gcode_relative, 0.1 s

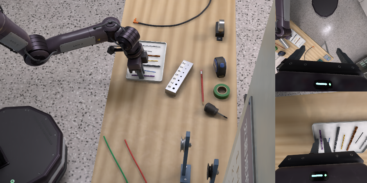R 554 -392 870, 16 -13 -98, 62 78 0, 16. L 511 -35 1275, 0 0 -100, 0 100 0, 110. Camera -47 -1363 2295, 30 51 -80, 84 -54 -3

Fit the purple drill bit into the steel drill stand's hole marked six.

T1 G91 G1 X0.7 Y-0.1 Z-1.3
